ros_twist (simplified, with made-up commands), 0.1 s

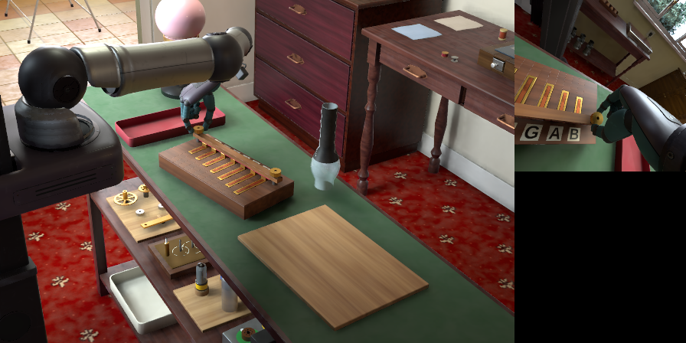R 511 292 83, 1 -1 -100, -98 21 -1, 11, tips 14 29 125, 15 65 125, 6 43 73, -10 40 65, -22 39 59. Base. Camera -311 -1161 940, 49 71 -51, 83 -56 2

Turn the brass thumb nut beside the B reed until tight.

twist: {linear: {x: 0.000, y: 0.000, z: 0.000}, angular: {x: -0.03, y: -0.01, z: -1.77}}
gripper: {position: 0.000}
thumb: {thumb_x: 0.000, thumb_y: 0.000, thumb_z: 0.000}
index: {index_x: 0.000, index_y: 0.000, index_z: 0.000}
middle: {middle_x: 0.000, middle_y: 0.000, middle_z: -0.011}
ring: {ring_x: 0.000, ring_y: 0.000, ring_z: 0.000}
little: {little_x: 0.000, little_y: 0.000, little_z: 0.000}
cmd_vel: {linear: {x: 0.000, y: 0.000}, angular: {z: 0.00}}
